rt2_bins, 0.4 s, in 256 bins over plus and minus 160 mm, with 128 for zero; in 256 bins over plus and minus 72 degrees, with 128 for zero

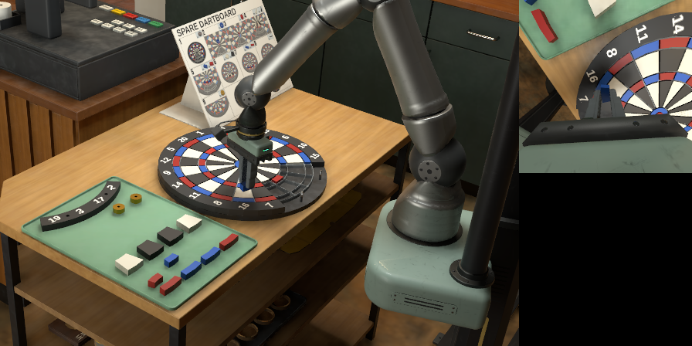R 455 -37 79, 0 0 -100, 80 -60 0, 15. Base. Camera 75 1518 1029, 19 -84 -50, -96 -26 7

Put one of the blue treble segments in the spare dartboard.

0 107 71 124 128 128 127 254 128 128 128
